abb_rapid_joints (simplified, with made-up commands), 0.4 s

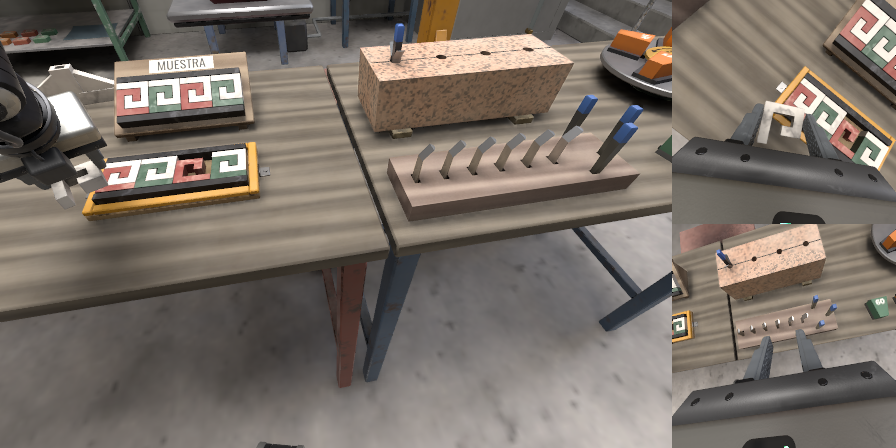R joints 89 59 -42 104 -96 105 25, 471 -297 311, 55 15 -82, 26 -97 0, 33. L joints 121 75 -122 128 -121 86 96, 421 378 100, 42 39 -82, 67 -74 0, 56. Torso joints 359. Base. Camera 117 6 378, 64 5 -76, 7 -100 0
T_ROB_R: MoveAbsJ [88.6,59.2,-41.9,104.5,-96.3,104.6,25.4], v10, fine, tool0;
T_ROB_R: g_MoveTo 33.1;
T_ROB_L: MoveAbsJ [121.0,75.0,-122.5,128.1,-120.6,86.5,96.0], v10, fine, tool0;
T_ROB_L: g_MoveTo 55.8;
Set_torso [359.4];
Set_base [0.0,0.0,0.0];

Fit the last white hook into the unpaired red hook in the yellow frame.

T_ROB_L: MoveAbsJ [120.4,78.1,-121.1,127.7,-120.3,76.2,78.1], v80, fine, tool0;
T_ROB_L: g_MoveTo 45.8;
